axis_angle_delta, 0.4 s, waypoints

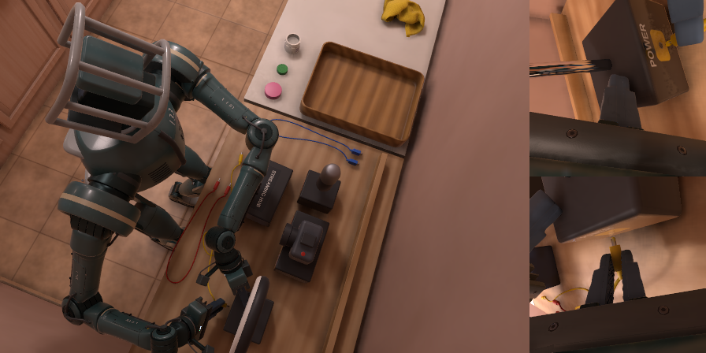R 386 -320 45, 40 57 -72, 1 -78 -62, 11. L 453 -283 90, 55 -56 -62, -44 44 -78, 0. Base. Camera 450 -290 1171, -6 32 -94, 94 34 5

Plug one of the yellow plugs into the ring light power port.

right position: 1.1 -0.1 0.0; rotation: -0.23 0.92 -0.32 0.4; gripper: 0.0
left position: 0.1 0.1 -1.3; rotation: 0.76 0.65 0.04 1.8
base: 0.0 0.0 0.0
